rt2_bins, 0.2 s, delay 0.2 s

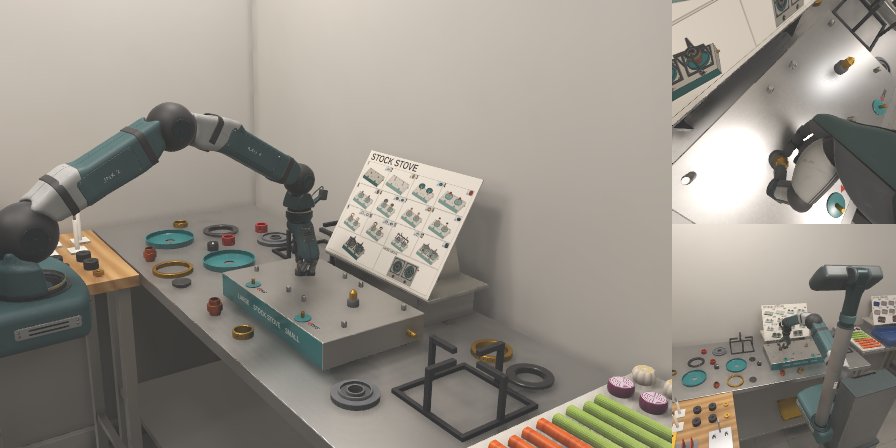R 699 72 97, 7 60 -80, -7 -79 -60, 7, tips 18 31 106, 18 63 108, 6 44 70. Base. Camera -192 -1277 695, 57 77 -29, 80 -59 1

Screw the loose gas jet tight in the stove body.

0 130 127 127 129 127 45 244 128 128 128 128 128 128 128 128 128 128 128 128
